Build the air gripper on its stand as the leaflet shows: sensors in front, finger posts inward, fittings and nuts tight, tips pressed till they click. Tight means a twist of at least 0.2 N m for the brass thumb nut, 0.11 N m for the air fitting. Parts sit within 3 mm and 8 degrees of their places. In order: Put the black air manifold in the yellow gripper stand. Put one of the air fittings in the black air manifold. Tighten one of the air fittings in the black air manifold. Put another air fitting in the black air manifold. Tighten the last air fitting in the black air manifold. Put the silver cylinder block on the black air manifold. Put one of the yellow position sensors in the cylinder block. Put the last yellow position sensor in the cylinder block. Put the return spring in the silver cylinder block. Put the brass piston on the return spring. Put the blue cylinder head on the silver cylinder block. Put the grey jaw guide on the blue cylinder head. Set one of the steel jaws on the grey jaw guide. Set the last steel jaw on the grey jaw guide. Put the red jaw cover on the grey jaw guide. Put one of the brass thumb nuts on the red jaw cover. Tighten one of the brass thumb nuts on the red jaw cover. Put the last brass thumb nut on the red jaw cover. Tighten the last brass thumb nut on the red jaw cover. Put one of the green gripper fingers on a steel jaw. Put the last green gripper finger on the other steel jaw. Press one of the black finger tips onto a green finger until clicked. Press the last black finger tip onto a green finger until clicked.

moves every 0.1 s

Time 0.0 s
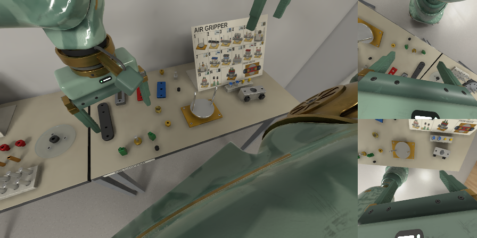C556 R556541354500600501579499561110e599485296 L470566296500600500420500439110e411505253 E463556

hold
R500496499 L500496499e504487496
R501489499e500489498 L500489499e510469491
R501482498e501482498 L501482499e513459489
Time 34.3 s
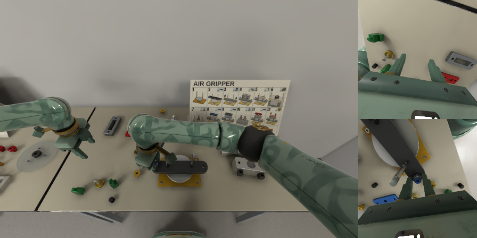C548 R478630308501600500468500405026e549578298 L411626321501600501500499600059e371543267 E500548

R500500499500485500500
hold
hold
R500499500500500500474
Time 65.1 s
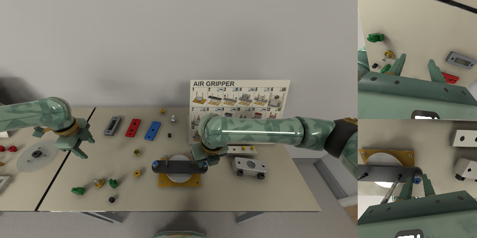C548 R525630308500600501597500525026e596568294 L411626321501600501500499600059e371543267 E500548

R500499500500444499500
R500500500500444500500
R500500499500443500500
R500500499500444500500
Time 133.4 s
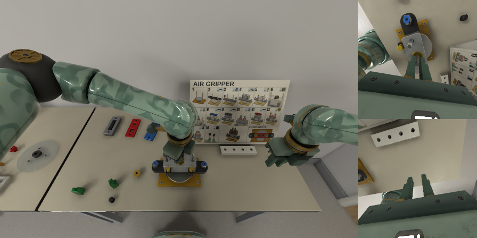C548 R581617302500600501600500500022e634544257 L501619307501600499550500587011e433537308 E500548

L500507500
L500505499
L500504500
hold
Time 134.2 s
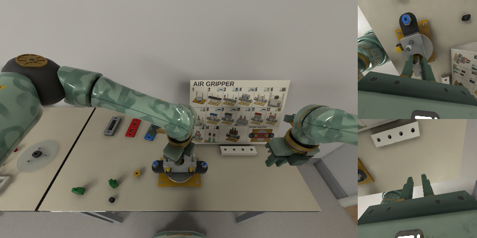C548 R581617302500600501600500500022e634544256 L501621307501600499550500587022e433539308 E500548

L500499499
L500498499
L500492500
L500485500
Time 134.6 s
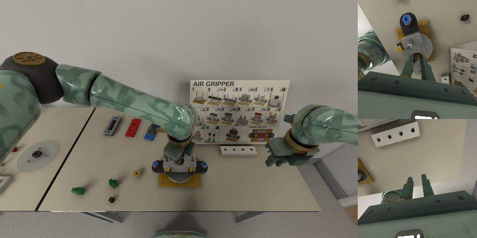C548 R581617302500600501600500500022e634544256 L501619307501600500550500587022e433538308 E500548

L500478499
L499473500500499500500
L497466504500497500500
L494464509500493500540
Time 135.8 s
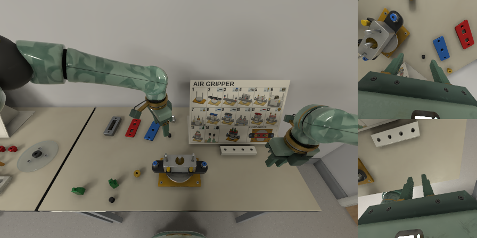C548 R581616302500600501600500500022e634544257 L482613339501600499441501580069e423529306 E500548

L470531544500457500500e504519503
L470533544501460500500e509521504
L473536540501467501500e511529503
L477537534501475500500e513534503
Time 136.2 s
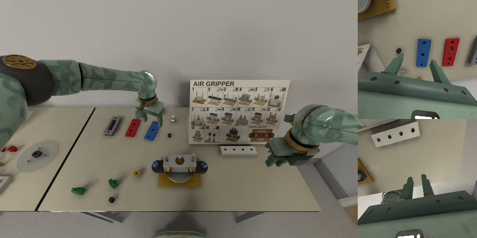C548 R581616302500600501600500500022e634544256 L470628356501600499408501538069e426539307 E500548

L485536523501485500500
L491531513502493500500
L497523505
L500515501
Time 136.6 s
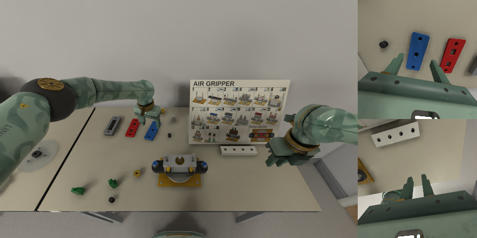C548 R581616302500600501600500500022e634544256 L466639362501600500404501528069e431550307 E500548

L501507500
hold
hold
hold
L501505499
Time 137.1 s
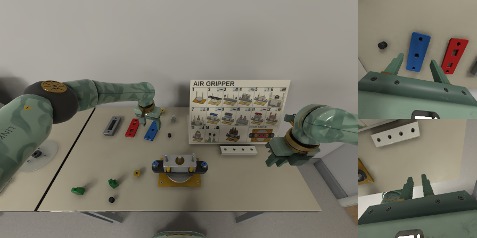C548 R581616302500600501600500500022e634544256 L466641362501600501404501528069e432552307 E500548

L501511499499499501500
L501515499
L501516500500500500500
L500513500
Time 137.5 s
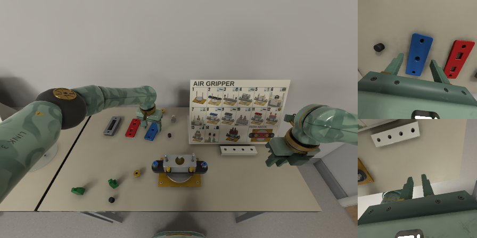C548 R581616302500600501600500500022e634544256 L467646362500600500404501528069e435557306 E500548

L499508500
L500504499
hold
hold
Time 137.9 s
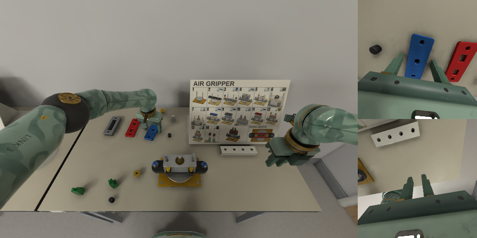C548 R581616302500600501600500500022e634544256 L467649362501600500404501528069e436559306 E500548

L500499500
L500499500500500500460
L500499500500500500460
L500499500500500500460
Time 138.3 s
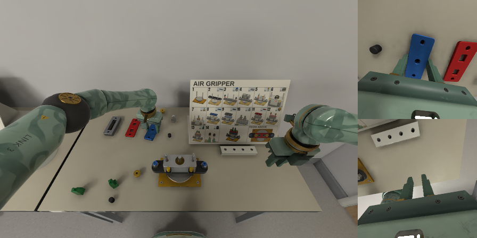C548 R581616302500600501600500500022e634544256 L467649362501600500404501528047e436559306 E500548

L500499500500500500490
L500499499500500500490
L500499499500500500490
hold
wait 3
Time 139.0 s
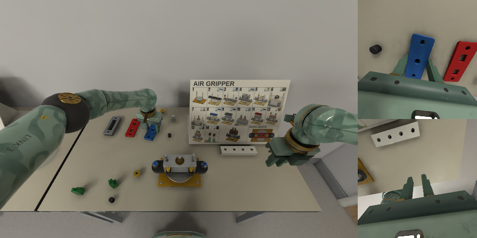C548 R581616302500600501600500500022e634544256 L467649362501600500404501528047e436559306 E500548

L500494499
L500487499
L503476497500502500500
L507468494500504500500e490472504
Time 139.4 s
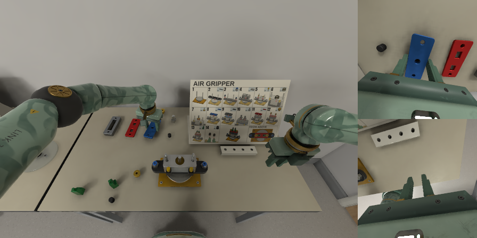C548 R581616302500600501600500500022e634544256 L468642361501600500405500530047e433554307 E500548

L515460487500511500500e489464503
L521457479499518500500e491463502
L525457472499524500500
L526460468499528500500
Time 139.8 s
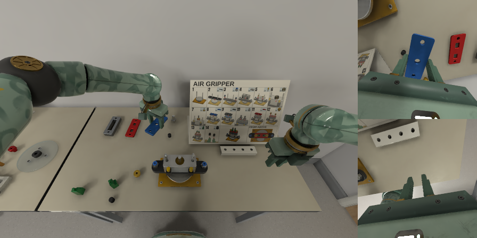C548 R581616302500600501600500500022e634544256 L475627353500600500414500551047e429539308 E500548

L526464464499530500500
L527467461499531500500
L527469459499531500500
L526471457499531500500
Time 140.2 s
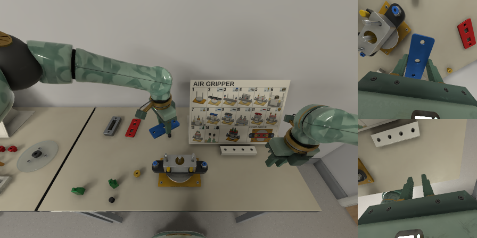C548 R581616302500600501600500500022e634544256 L486613338501600500444500583047e427529306 E500548

L524475455499530501500
L525478453500530501500
L524483453500527500500e512484497
L521489454499524500500
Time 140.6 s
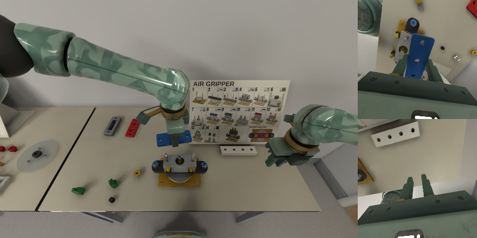C548 R581617302500600501600500500022e634545257 L497603316500600501487499599047e430522306 E500548

L516500463499517500500
L511509474499510500500
L505512486
L501510495
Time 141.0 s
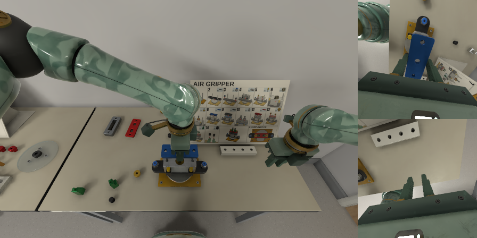C548 R581617302500600501600500500022e634544257 L501607307500600500500500600047e435522306 E500548

L500506499
hold
hold
hold
L499500499
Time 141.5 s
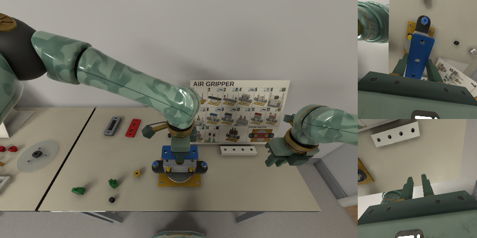C548 R581617302500600501600500500022e634544257 L501608307500600500500500600047e435524307 E500548

L499502499
L499504500
L500504500500501500500
L500504500
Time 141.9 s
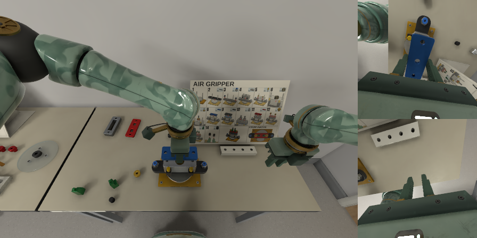C548 R581617302500600501600500500022e634545257 L501610307500600499500501600047e435525307 E500548

L500503500
L500502499
L500502499
hold
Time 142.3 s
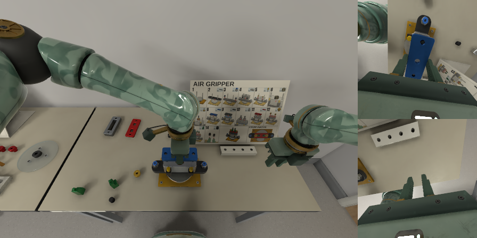C548 R581617302500600501600500500022e634544257 L501611307500600499500501600047e435526307 E500548

hold
hold
L499504500
L499510499
L500511499
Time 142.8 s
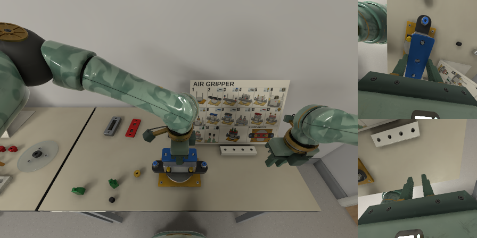C548 R581617302500600501600500500022e634544257 L501613307500600499500501600047e435528307 E500548

L500509499
L500510500
L500511500
L500511499
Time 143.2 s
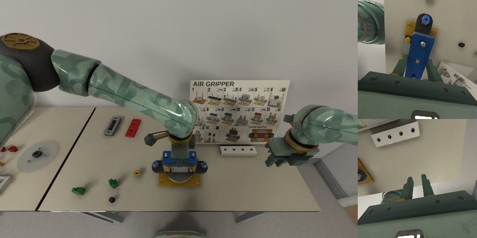C548 R581617302500600501600500500022e634545257 L501618307500600499500501600047e436531308 E500548

L500510499501500500500
L500508500
L500505500
L499502500
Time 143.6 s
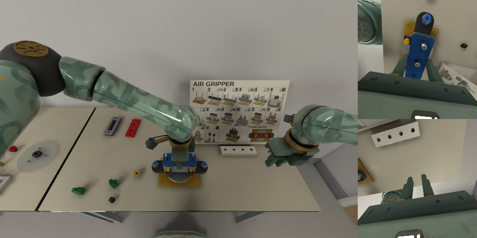C548 R581617302500600501600500500022e634545257 L501622307500600500500500600047e437534308 E500548

hold
hold
L500500499500500500514
L500500499500500500511
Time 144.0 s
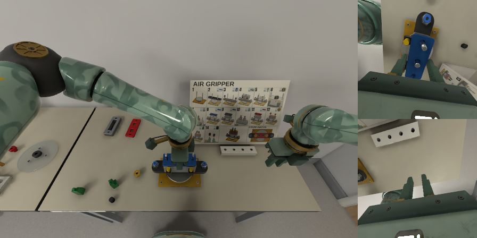C548 R581617302500600501600500500022e634544257 L501622307500600500500500600062e436534308 E500548

L500499500
L499493500
L499485499
L498476499
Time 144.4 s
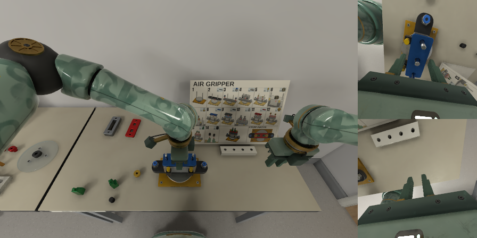C548 R581617302500600501600500500022e634545257 L501619307500600500500500600058e436532308 E500548

L495471500500499500500
L485468503500496500500
L471469506500491500500
L455479510500483500500
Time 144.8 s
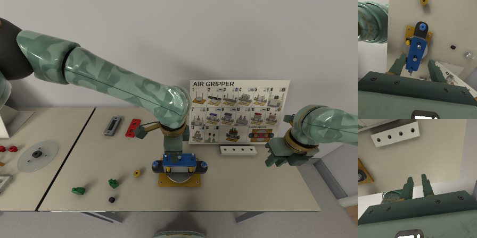C548 R580617302500600501600500500022e634545257 L494607308500600501494499600058e428522305 E500548

L442491514499476500500
L436502516499472500500
L435508517499470500500
L436513517500469501500
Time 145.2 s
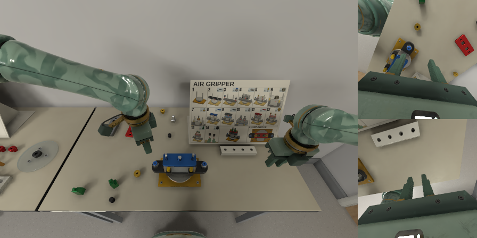C548 R581617302500600501600500500022e634545256 L469606315501600500457501590058e405520298 E500548

L436515517500468501500
L435517518500468501500e456519474
L436517519500469500500e460523472
L437518519500470501500e465525473
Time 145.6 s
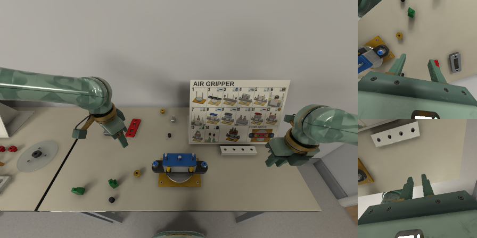C548 R581616302500600501600500500022e634544256 L446611322501600500425501566058e387527287 E500548

L437518519500470501500
L438519519500471501500
L437518520500471500500
L439517521500473500500
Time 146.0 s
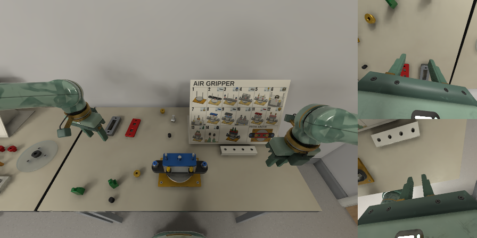C548 R581616302500600501600500500022e634544256 L417619331502600500403502523058e378534278 E500548

L441517520500475501500e493518492
L449514518500480501500e497515496
L458511514501486501500e500511501
L471507510501492501500e501505501
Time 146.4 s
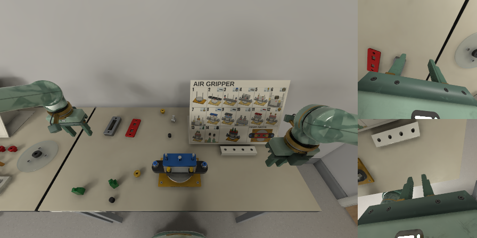C548 R581616302500600501600500500022e634544256 L395626339502600500400502493058e376540276 E500548

L482505506501495501500
L492502504
hold
hold
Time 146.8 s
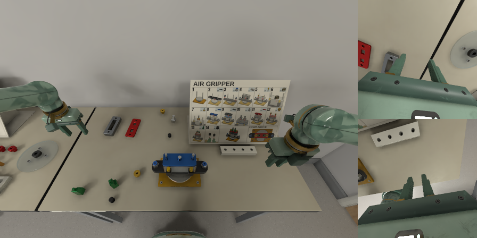C548 R581616302500600501600500500022e634544256 L390627341501600500401501489058e377541276 E500548

hold
hold
B500499499
B501494489
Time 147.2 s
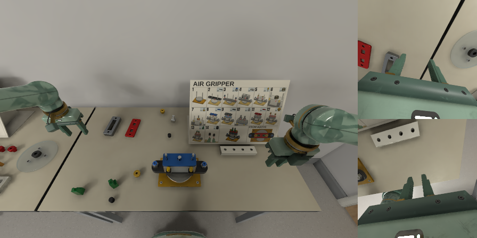C548 R581616302500600501600500500022e634544256 L391627341501600501401501489058e377541277 E500548

B503485472
B504476455
B504472445
B504472445
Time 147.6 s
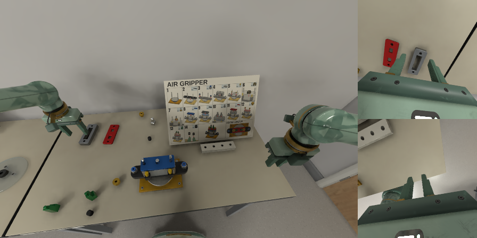C548 R580617302500600501600500500022e631544259 L390627341501600501401501489058e373541273 E500548

B503476455
B502485471
hold
hold
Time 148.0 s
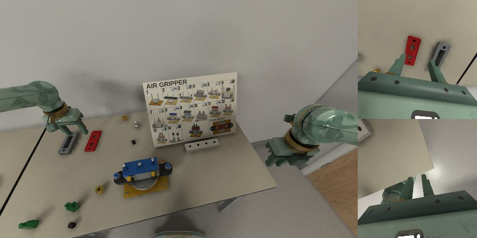C548 R580617302500600501600500500022e634544256 L390627341500600500401500489058e376541277 E500548

L497501499
hold
hold
hold
